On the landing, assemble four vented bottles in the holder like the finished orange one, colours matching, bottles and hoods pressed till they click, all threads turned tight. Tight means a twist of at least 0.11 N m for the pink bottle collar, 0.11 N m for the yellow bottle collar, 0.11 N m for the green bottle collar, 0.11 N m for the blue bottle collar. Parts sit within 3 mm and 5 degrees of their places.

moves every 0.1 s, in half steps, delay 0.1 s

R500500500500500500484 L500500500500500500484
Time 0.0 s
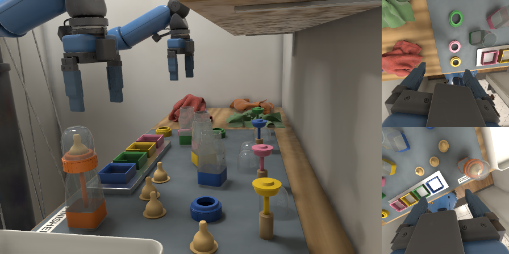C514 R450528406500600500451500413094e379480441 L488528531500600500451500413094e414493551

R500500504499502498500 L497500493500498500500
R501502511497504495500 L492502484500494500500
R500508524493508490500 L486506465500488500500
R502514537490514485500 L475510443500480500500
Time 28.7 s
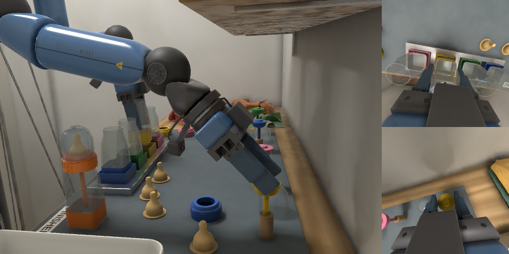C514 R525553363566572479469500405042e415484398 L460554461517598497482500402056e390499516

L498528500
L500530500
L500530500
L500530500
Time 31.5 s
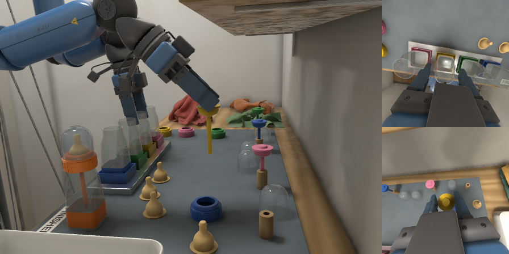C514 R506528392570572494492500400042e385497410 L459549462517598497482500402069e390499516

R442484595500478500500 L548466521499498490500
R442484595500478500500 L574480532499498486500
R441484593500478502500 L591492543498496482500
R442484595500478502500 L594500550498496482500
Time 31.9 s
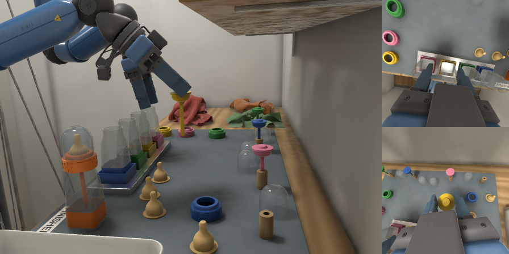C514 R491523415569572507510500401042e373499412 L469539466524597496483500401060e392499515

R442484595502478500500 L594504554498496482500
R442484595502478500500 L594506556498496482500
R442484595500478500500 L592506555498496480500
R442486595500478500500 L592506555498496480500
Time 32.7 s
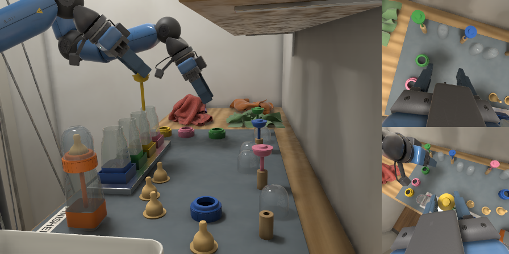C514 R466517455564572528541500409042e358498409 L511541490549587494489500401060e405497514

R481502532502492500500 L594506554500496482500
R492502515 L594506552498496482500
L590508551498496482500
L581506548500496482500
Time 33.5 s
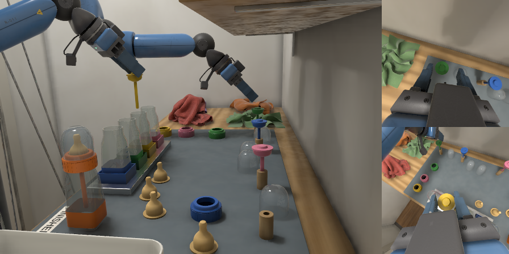C514 R462517463561572533547500412042e358498407 L546544509568573496494500400060e428489516

L502498502500500498500
hold
hold
R500506500 L502508500
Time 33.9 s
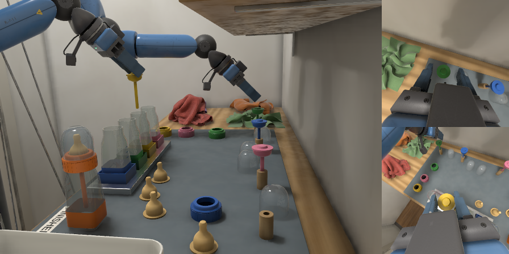C514 R461517463561572533547500412042e358498407 L548544511569572496495500400060e429488517

R500516502 L506518499
R498532502 L512528499
R498548500 L516534498
R500560500 L512530499
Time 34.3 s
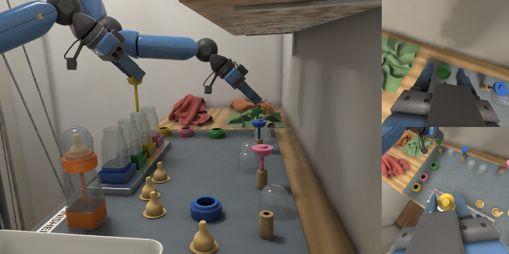C514 R461521463561572533547500412042e357498407 L550548511569572496495500400060e431487517

R500568500 L508520499500500500481
R498564500 L504512500
R498552500 L502504502
R500534500
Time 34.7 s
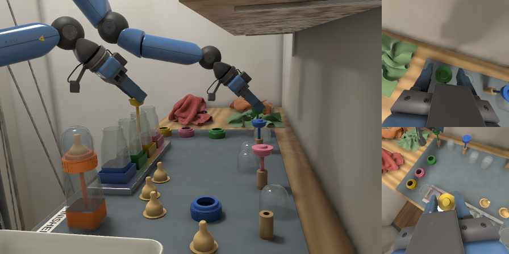C514 R461535463561572533547500412042e355498406 L552553511569572496495500400060e436484516

R500520500500500500514
R500510500
L500500498500500500497
hold
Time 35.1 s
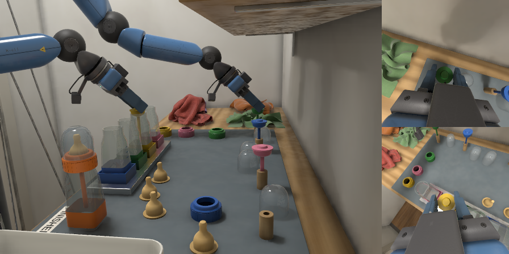C514 R461541463561572533547500412042e355498406 L552553511569572496495500400042e436484516

hold
L500500500500500500496
L500498500500500500508
L500488500
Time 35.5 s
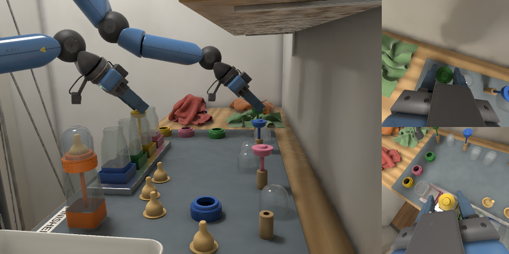C514 R461541463561572533547500412056e355498406 L552553511569572496495500400042e436484516

L498474500
L498452500
R498496498 L500432500
R494488497 L496430496
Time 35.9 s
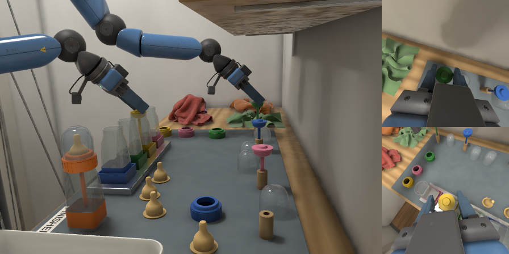C514 R462541463561572533547500412056e355498406 L552545511569572496495500400042e434486516

R493480495 L487438491500504500500
R495470490500502500500 L467452475500508500500
R500466484498504500504 L445466460500512500500
R519476472500506500500 L426476447500518500500
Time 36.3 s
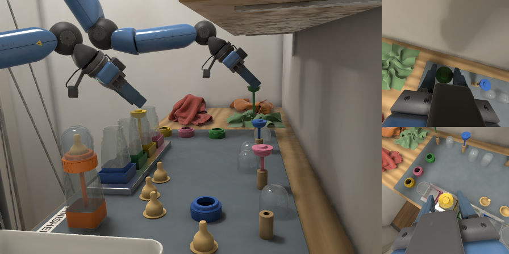C514 R461535461562572532546500411056e354497405 L547533507569572493491500400042e428489516

R542490459500510500500 L417482438500520500500
R563502449500514500500 L415484435500520500500
R578510441500516500500 L414482433500522500500
R584512439500518500500 L414482431498522500500
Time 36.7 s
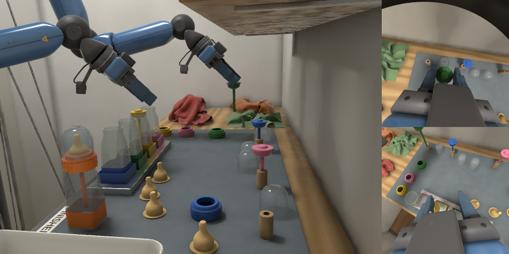C514 R471534452564572527538501408060e357498409 L528529494568572484476501403042e412495515

R584512437498518500500 L414482431498522500500
R584514437498518500500 L414482433500522500500
R584514437500518500500 L414484433500522500500
R582514437500518498500 L414486431500522500500
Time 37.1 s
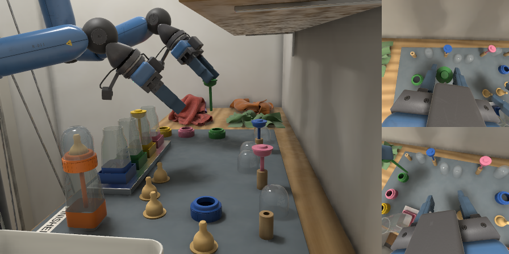C514 R490537438567572518526500403060e370499413 L509524479564572473461500408042e398498516

R582514439500518498500 L412484431500522500500
R584514439498520500500 L412484431498522500500
R584514439498520500500 L414484431498522500500
R584514439500518500500 L414486431500524502500
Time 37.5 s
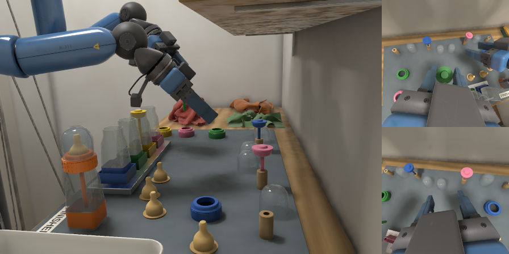C514 R508540424569572508512500401060e386497414 L490521464559572463447500415042e386499519

R580514439500516500500 L412486431500524502500
R571512446500516500500 L412486431498522500500
R560510455500514500500 L412490431498522500500
R541506470498510500500 L421494438500520500500
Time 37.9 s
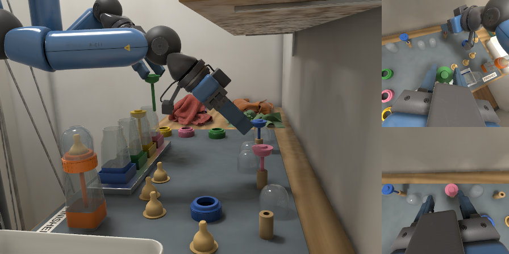C514 R523543412569572501501501400060e403492412 L473518452553572455435500424042e380498523

R524502483 L434498447500518500500
R510500495500502500500 L454502463500512500500
R502500500 L471502477500508500500
L485502490
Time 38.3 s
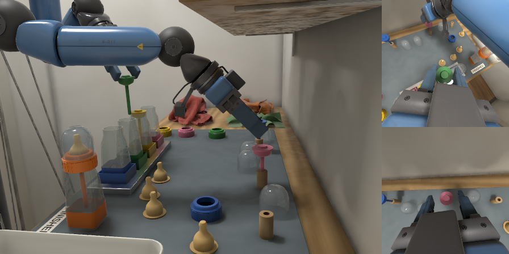C514 R530544408569572498496500400060e410488411 L458517440547572449426501433042e379498527

L496500496
hold
hold
R502506500 L500508500
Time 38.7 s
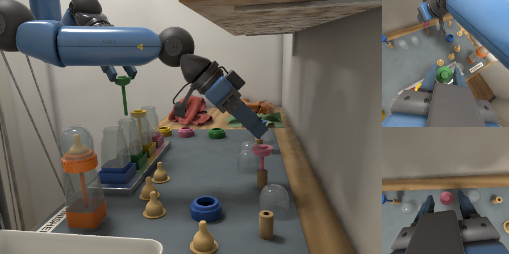C514 R530544408569572498496500400060e410488411 L457517439546572448425500434042e379498527

R506516499 L500518500
R512528499 L500532500
R516534500 L500544500
R512532501 L500560500
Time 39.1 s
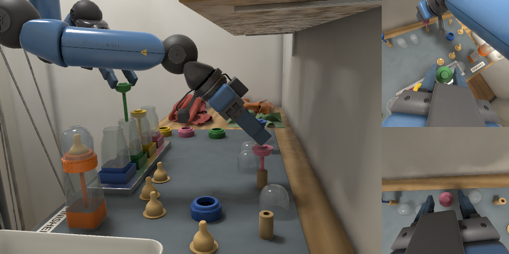C514 R531549408569572498497500400060e413487411 L457523439546572448425501434042e379498528

R508520501500500500481 L500568500
R504510500 L498564502
R502504500 L498552502
L498534500
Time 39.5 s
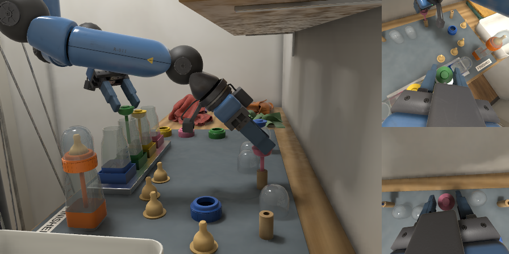C514 R533553408569572498496500400043e417484411 L457537439546572448425500434042e377498529

R498500500500500500497 L500520500500500500514
L500510500
hold
R500500500500500500496
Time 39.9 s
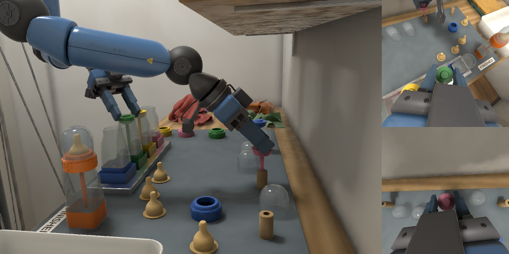C514 R533553408569572498496500400042e417484411 L457541439546572448425500434042e377498529

R500500500500500500508
hold
R500498500
R500490500
R500476500 L500496500
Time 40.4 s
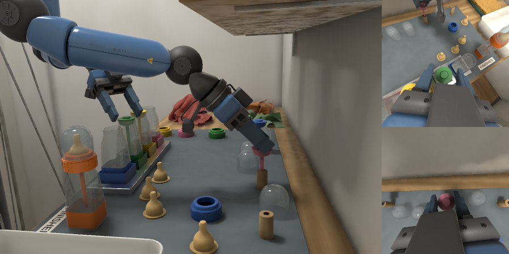C514 R533553408569572498496500400042e417484411 L457541439546572448425500434056e377498529

R500454500 L498488502
R500434500 L495480507
R496428504 L496468517498498500500
R489436509500498500500 L505462526498496500504
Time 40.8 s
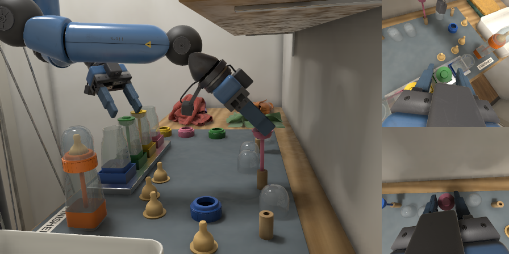C514 R533542408569572498496500400042e414486411 L457538440546572448425500434056e376498530

R475450527500494500500 L528470537500492500500
R458466545500488500500 L551482547498490498500
R444476560500484498500 L570492557498486496500
R433480571500482498500 L581498564498484496500
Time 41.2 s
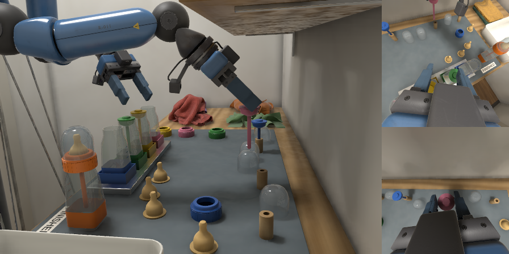C514 R526532415569572502503500400042e407490413 L464532449550571450429499429060e374497530

R428480578500480500500 L584498568498482496500
R428478580500480500500 L586498569498482496500
R430478582500480500500 L586498567498482496500
R432480580500480500500 L585500565498482496500
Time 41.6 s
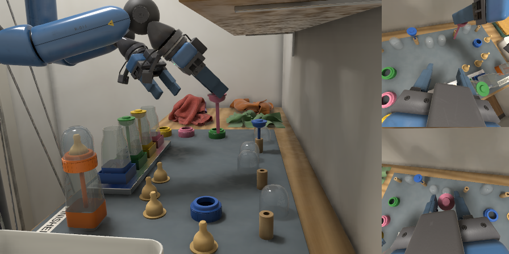C514 R510527432569572511517499401042e393495415 L483532464558568455439499421060e376498524

R432480580502478502500 L586500567497482494500
R430482580502478502500 L588500567499482494500
R428482580500480500500 L585500565500482496500
R428480582500480500500 L585500565500482496500
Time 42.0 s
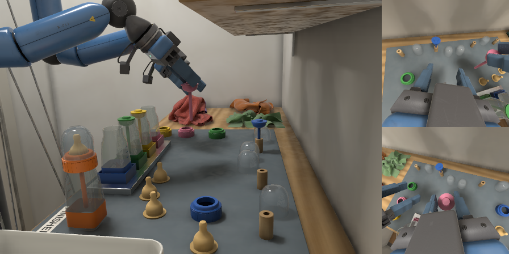C514 R495523449566572522532500405042e382498416 L502532478565565462450500414060e385499519

R430480580500480500500 L586500567498482496500
R430482580500480500500 L583500566498482496500
R428484582502478502500 L575500558500484496500
R432486580502480502500 L561500548500486496500
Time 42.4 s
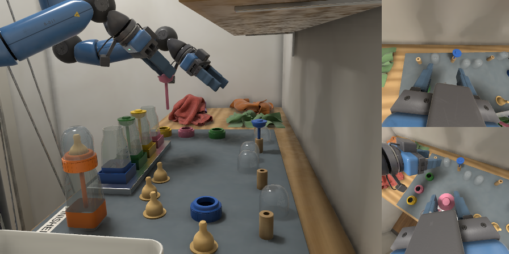C514 R481519465563572530544499410042e374499416 L519532491571563469460499408060e398498518

R437492571500482500500 L544498534500490498500
R446498560500484500500 L524498520500494498500
R462500542502488500500 L511498509
R478500524
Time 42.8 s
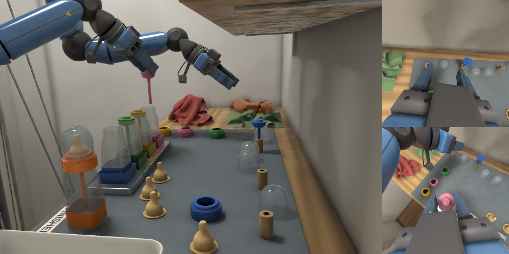C514 R467517482557572539557500418042e371499415 L529532499574562474467499406060e406497518

R489500511500496500500
hold
hold
hold
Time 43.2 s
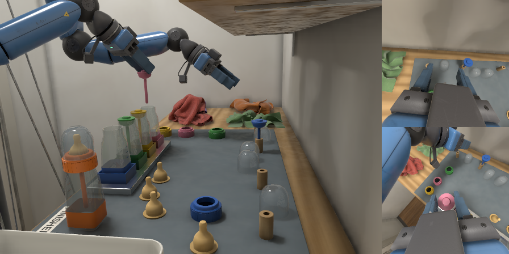C514 R465517484556572541559500419042e370499415 L530532499575561474467500405060e406497518

R500508500
R500518500
R500532500
R500544502
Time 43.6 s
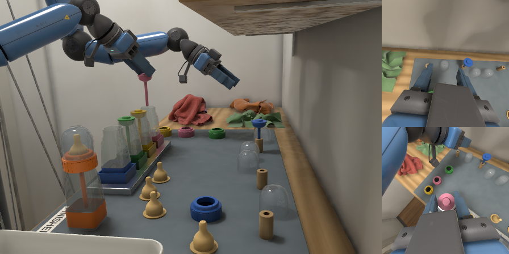C514 R465520484556572541559500419042e370499414 L530532499575561474467500405060e406497518

R500560500
R500568500
R500564500
R500552500
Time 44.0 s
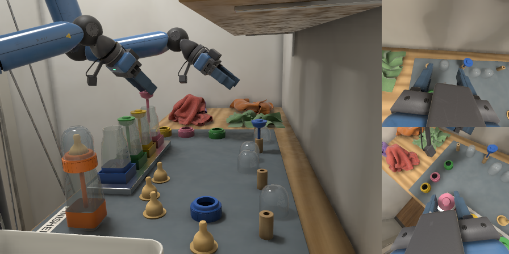C514 R465533484556572541559500419042e368499413 L530532499574561474467500405060e406497518

R498534500
R498520498500500500514
R500510500
hold
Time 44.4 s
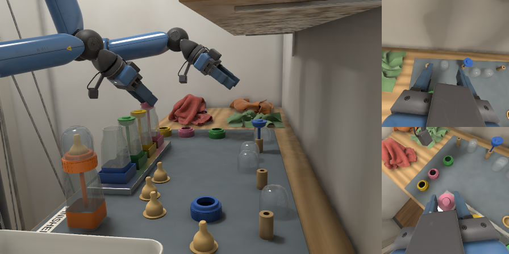C514 R465540484556572541559500419042e368499413 L530532499574561474467500405060e406497518

R500498500
hold
hold
L500500498
L503504490
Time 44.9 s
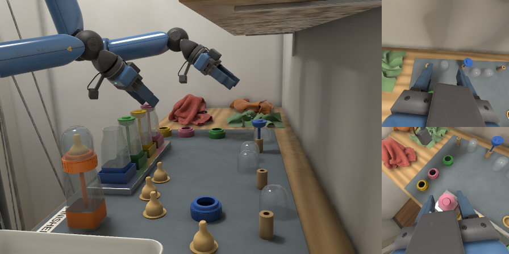C514 R465540484556572541559500419056e368499413 L530532499575561474467500405060e406497518

R500498500 L506508477
R496490498 L513516456
R493480493 L519524436
R492470483500504500500 L525530417
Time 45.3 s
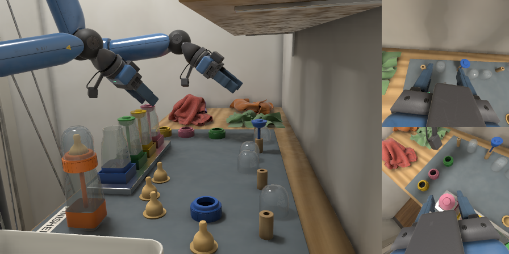C514 R464539484556572541559500419056e367499412 L532535492574561474467500405060e408496517

R497466468500506502496 L529534408
R506478445498512504500 L527532413
R518494422496518504500 L522528427
R526508407496522504500 L515518448
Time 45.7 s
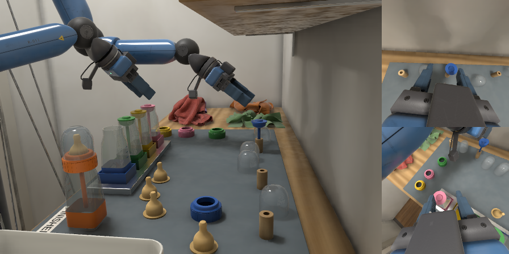C514 R465534474558573536553500415052e364499410 L538542473575561474467500405060e417493511

R532516400496524504500 L507510469
R531520398497524506500 L503504488
R531520396497526506500
R531522396497526506500 L500500500
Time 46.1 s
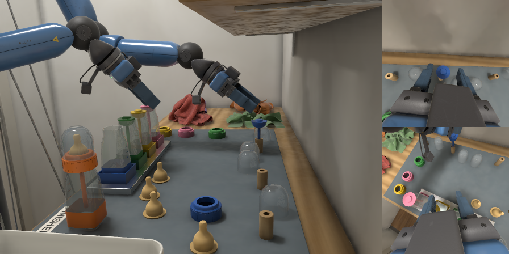C514 R471537452559577524537501407052e362499410 L539544467575561474467500405060e421491507

R531524396497526506500
R531526398497526506500
R531528398497526506500
R531528398499526506500
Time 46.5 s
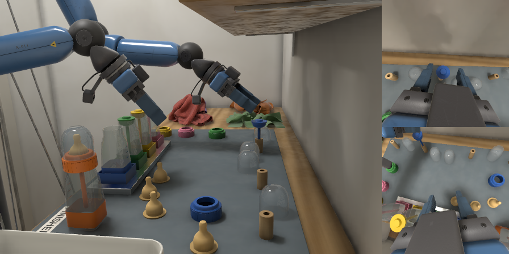C514 R478543430559580512519501402052e363499412 L539544467575561474467500405060e421491507

R531526396499526506500
R531528398497524506500
R531528398499524506500
R531526398499526506500
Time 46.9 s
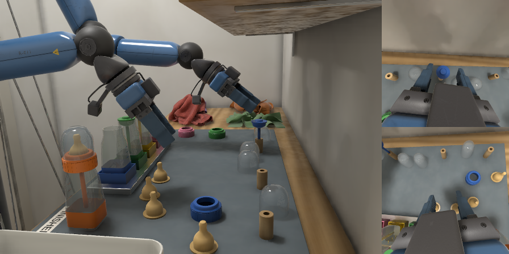C514 R485549407556583501500500400052e371499412 L539544467574561474467500405060e422491507

R529526398499526506500
R529526398499526506500
R529526398501524506500
R528526401501524506500
